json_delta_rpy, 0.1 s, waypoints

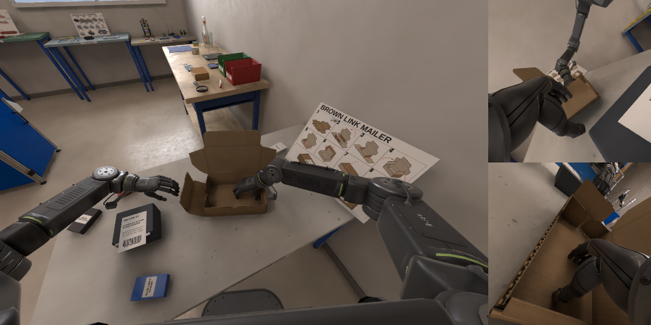R 478 -40 14, 0 0 -100, 19 98 0, 65, tips 12 0 105, 18 77 105, 3 78 104, -11 79 103, -23 79 90. L 464 246 81, -3 -56 -83, 2 83 -56, 53, tips 13 -7 104, 17 -72 105, 3 -72 105, -10 -73 102, -23 -74 91. Base. Camera 129 -4 608, 68 -5 -74, -7 -100 0

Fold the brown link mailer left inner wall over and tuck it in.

{"right": {"position": {"x": -1.7, "y": -2.0, "z": -9.7}, "rotation": {"roll": -0.6, "pitch": 0.3, "yaw": 0.1}, "grip": 0.64, "thumb": {"thumb_x": 0.0, "thumb_y": 4.0, "thumb_z": -0.1}, "index": {"index_x": 0.0, "index_y": -0.9, "index_z": -0.1}, "middle": {"middle_x": 0.0, "middle_y": -1.3, "middle_z": 0.8}, "ring": {"ring_x": 0.1, "ring_y": -0.5, "ring_z": -0.1}, "little": {"little_x": -0.2, "little_y": 1.2, "little_z": -0.6}}, "left": {"position": {"x": 0.7, "y": -2.5, "z": -1.7}, "rotation": {"roll": 0.1, "pitch": -0.1, "yaw": 0.0}, "grip": 0.65, "thumb": {"thumb_x": -0.2, "thumb_y": 0.0, "thumb_z": 0.9}, "index": {"index_x": 0.0, "index_y": 0.3, "index_z": 0.2}, "middle": {"middle_x": 0.2, "middle_y": 0.0, "middle_z": 0.0}, "ring": {"ring_x": 0.0, "ring_y": -0.5, "ring_z": 0.0}, "little": {"little_x": 0.0, "little_y": 0.1, "little_z": 0.0}}}
